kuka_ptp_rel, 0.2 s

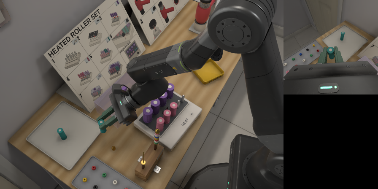R joints 14 43 92 85 39 61, 625 -6 152, 65 48 -58, 59 -80 0, 20. Torso joints 468. Base. Camera 382 358 943, 15 -53 -83, -96 -27 0

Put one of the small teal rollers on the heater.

PTP_REL {A1 4.96, A2 -3.57, A3 3.96, A4 -2.56, A5 3.71, A6 -1.42}
GRIP(0.3)
